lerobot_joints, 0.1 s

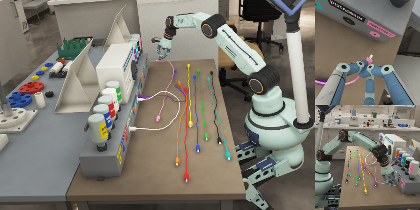R joints 69 39 58 31 60 38, 349 -629 73, 35 -23 -91, -44 -90 6, 5, tips 0 -7 145, -10 -5 127, -5 12 148. Torso joints 12. Base. Camera 819 1266 767, -19 -86 -47, -96 26 -9
{"j1.pos": 69.3, "j2.pos": 38.6, "j3.pos": 58.0, "j4.pos": 30.5, "j5.pos": 59.9, "j6.pos": 37.5, "grip.pos": 4, "thumb_x.pos": 0.0, "thumb_y.pos": -6.9, "thumb_z.pos": 145.0, "index_x.pos": -10.4, "index_y.pos": -5.4, "index_z.pos": 126.6, "middle_x.pos": -5.1, "middle_y.pos": 12.0, "middle_z.pos": 148.5, "t1.pos": 11.9, "forward.pos": 0.0, "left.pos": 0.0, "turn_left.pos": 0.0}

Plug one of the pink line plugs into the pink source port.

{"j1.pos": 70.5, "j2.pos": 39.8, "j3.pos": 58.5, "j4.pos": 38.0, "j5.pos": 59.7, "j6.pos": 24.7, "grip.pos": 0, "thumb_x.pos": 0.0, "thumb_y.pos": 4.7, "thumb_z.pos": 137.7, "index_x.pos": -10.2, "index_y.pos": -5.4, "index_z.pos": 126.8, "middle_x.pos": 4.4, "middle_y.pos": -3.1, "middle_z.pos": 140.9, "t1.pos": 11.9, "forward.pos": 0.0, "left.pos": 0.0, "turn_left.pos": 0.0}
